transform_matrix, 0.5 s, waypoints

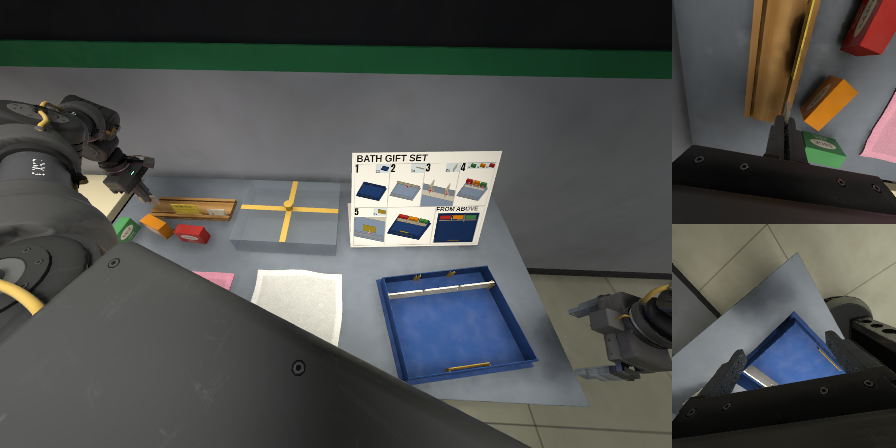R 401 -375 165, 0 0 -100, -100 0 0, 110. L 335 820 100, 0 1 -100, -93 -38 0, 3. Base. Head 25 54. Camera 116 31 683, 53 25 -81, 42 -91 0
right matrix: 0.001 -1.000 0.000 0.401 -1.000 -0.001 0.003 -0.375 -0.003 0.000 -1.000 0.165; gripper: 0.110
left matrix: 0.376 -0.927 0.001 0.335 -0.927 -0.376 0.006 0.820 -0.005 -0.003 -1.000 0.100; gripper: 0.003
base: 0.000 0.000 0.000
head: 0.436 0.946

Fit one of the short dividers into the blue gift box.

right matrix: 0.001 -1.000 0.000 0.401 -1.000 -0.001 0.004 -0.375 -0.004 0.000 -1.000 0.165
left matrix: 0.094 -0.996 -0.003 0.357 -0.996 -0.094 -0.002 0.763 0.002 0.003 -1.000 0.153; gripper: 0.000
